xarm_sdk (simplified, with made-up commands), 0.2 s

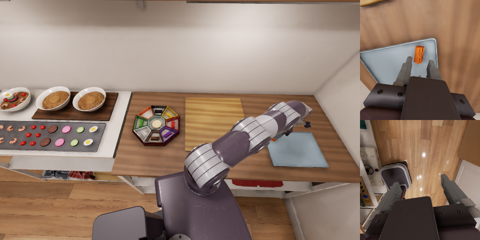R 381 -445 252, 0 0 -100, 0 -100 0, 94. L 593 372 61, 1 0 -100, 58 82 1, 37. Base. Head 78 56. Camera -42 69 844, 11 55 -83, 98 -21 0
right.set_servo_cartesian([381.0, -445.3, 252.3, -180.0, 0.1, 0.0])
right.set_gripper_position(850)
left.set_servo_cartesian([593.3, 372.4, 60.8, 179.5, 0.4, 144.7])
left.set_gripper_position(331)
base.move(0.0, 0.0, 0.0)
head.move(78.0, 56.0)

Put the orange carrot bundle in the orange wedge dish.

left.set_servo_cartesian([592.5, 372.9, 60.7, 179.4, 0.4, 144.7])
head.move(77.9, 56.0)
